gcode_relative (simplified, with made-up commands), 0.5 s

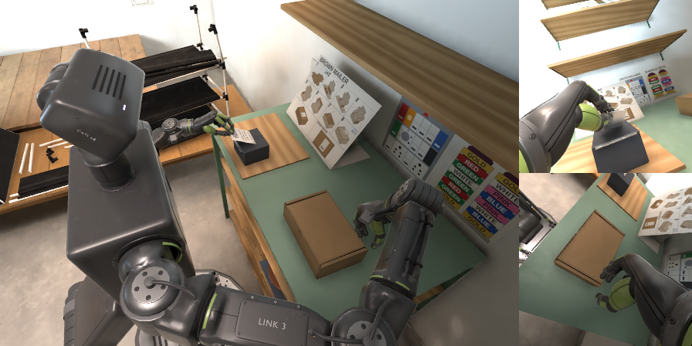R 532 -205 951, -3 -29 -96, 7 95 -29, 30, tips 15 24 124, 24 69 125, 6 70 125, -10 40 66, -22 39 59. L 357 376 929, 74 -48 -47, -55 -2 -84, 0, tips 15 -40 124, 24 -50 126, 6 -53 125, -9 -41 57, -21 -40 52. Base. Camera 131 -437 1611, 26 62 -74, 92 -40 -1

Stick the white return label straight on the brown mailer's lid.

T2 G91 G1 X35.4 Y-80.4 Z30.0 A0.1 B0.2 C-0.5 S0.0
T2 M100 (index) -0.4 1.2 0.1
T2 M100 (ring) -0.6 -2.4 -1.1
T2 M100 (little) -0.3 -1.0 -0.8
